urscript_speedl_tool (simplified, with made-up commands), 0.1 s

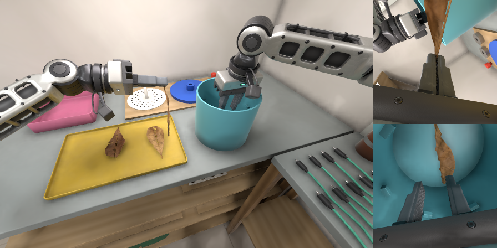R 129 290 385, -5 98 17, -96 0 -29, 32. L -63 194 366, 94 19 27, -32 68 66, 1. Base. Head -10 43. Camera 1249, 0 69 73, 100 0 0

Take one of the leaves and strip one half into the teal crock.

right: speedl(in_tool([0.000, 0.003, 0.006, 0.00, 0.00, 0.00]), a=5)
right: rq_move(181)
left: speedl(in_tool([-0.046, 0.100, 0.021, -0.03, -0.04, -1.69]), a=5)
left: rq_move(254)
set_base([0.000, 0.000, 0.00])
set_head([0.00, 0.00])
